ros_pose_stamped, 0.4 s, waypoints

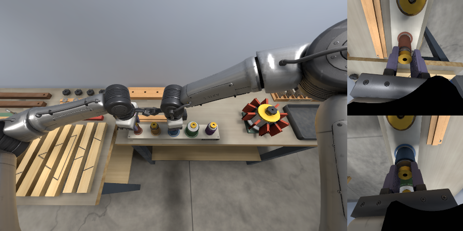R 456 -1 962, 1 0 -100, 99 13 1, 26. L 456 169 962, 0 0 -100, -99 10 0, 27. Base. Head 0 61. Camera 226 0 1449, 49 0 -87, 0 -100 0
right_pose: {position: {x: 0.4556, y: -0.0011, z: 0.9623}, orientation: {x: 0.661, y: 0.750, z: 0.000, w: 0.004}}
right_gripper: {position: 0.0260}
left_pose: {position: {x: 0.4561, y: 0.1693, z: 0.9623}, orientation: {x: -0.671, y: 0.742, z: 0.000, w: 0.002}}
left_gripper: {position: 0.0269}
base: {forward: 0.0000, left: 0.0000, turn_left: 0.000}
head: {pan: 0.000, tilt: 1.061}

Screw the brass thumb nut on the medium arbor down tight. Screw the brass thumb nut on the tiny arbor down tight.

right_pose: {position: {x: 0.4543, y: 0.0003, z: 0.9622}, orientation: {x: 0.394, y: 0.919, z: 0.001, w: -0.002}}
right_gripper: {position: 0.0410}
left_pose: {position: {x: 0.4547, y: 0.1696, z: 0.9622}, orientation: {x: -0.867, y: 0.498, z: 0.001, w: 0.001}}
left_gripper: {position: 0.0394}
base: {forward: 0.0000, left: -0.0001, turn_left: 0.000}
